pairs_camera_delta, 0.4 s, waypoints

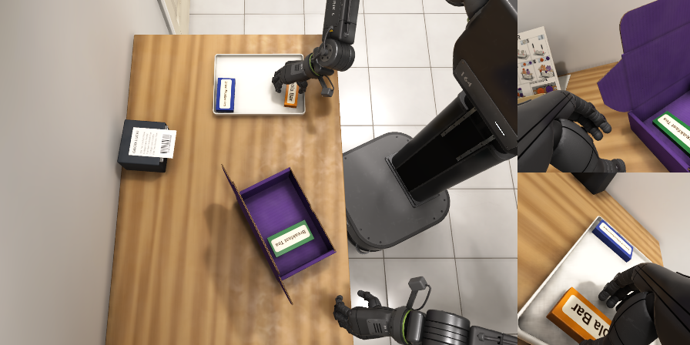R 89 -234 1130, 1 26 96, -99 -12 4, 48, tips 13 9 105, 18 70 105, 3 69 105, -10 70 102, -22 69 93. L 191 259 824, -13 -15 98, 95 -29 8, 32, tips 13 -17 105, 18 -61 105, 3 -62 105, -11 -62 102, -23 -63 92. Base. Camera 1056, 0 -26 -96

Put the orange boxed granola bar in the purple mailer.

R: position x=-6 y=+1 z=+8 grip=-1 thumb thumb_x=+0 thumb_y=+0 thumb_z=+0 index index_x=+0 index_y=+1 index_z=+0 middle middle_x=+0 middle_y=+0 middle_z=+0 ring ring_x=+0 ring_y=+0 ring_z=+0 little little_x=-1 little_y=+2 little_z=-2 | L: position x=+0 y=+0 z=+0 grip=-1 thumb thumb_x=+0 thumb_y=+0 thumb_z=+0 index index_x=+0 index_y=+0 index_z=+0 middle middle_x=+0 middle_y=+0 middle_z=+0 ring ring_x=+0 ring_y=+0 ring_z=+0 little little_x=+0 little_y=+0 little_z=+0 | base forward=+0 left=+0 turn_left=+0.0
